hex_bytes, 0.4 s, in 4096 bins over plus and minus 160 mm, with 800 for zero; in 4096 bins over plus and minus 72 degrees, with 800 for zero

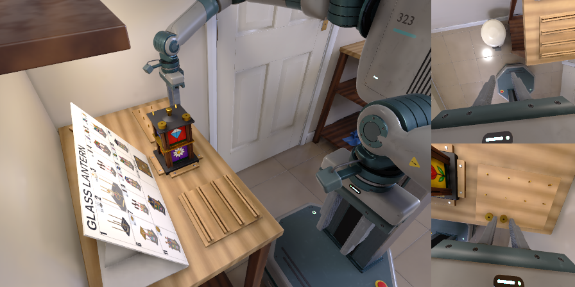R -165 574 867, 0 100 0, -51 0 86, 34. L 224 452 251, 0 100 0, -50 0 86, 46. Base. Camera 630, 0 66 75, 100 1 0

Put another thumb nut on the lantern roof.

7EC81189E800800800BB4800800800800800800A4F800800800
